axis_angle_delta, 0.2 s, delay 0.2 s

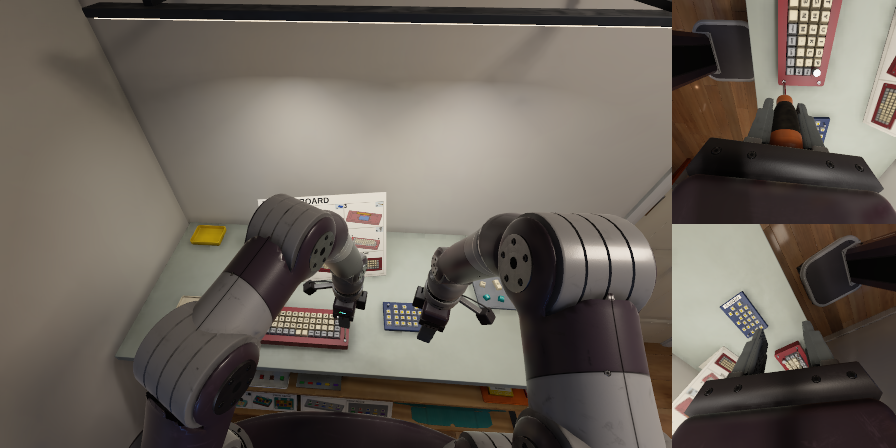R 358 -183 1111, -1 0 -100, -94 33 1, 50. L 405 2 1039, 0 0 -100, 99 -16 0, 31. Base. Head 4 45. Camera 23 4 1769, 70 4 -71, 6 -100 0

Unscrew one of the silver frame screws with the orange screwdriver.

right position: 0.0 0.0 0.0
left position: 0.0 0.0 -0.6; rotation: 0.00 0.01 -1.00 34.4; gripper: 0.0
base: 0.0 0.0 0.0
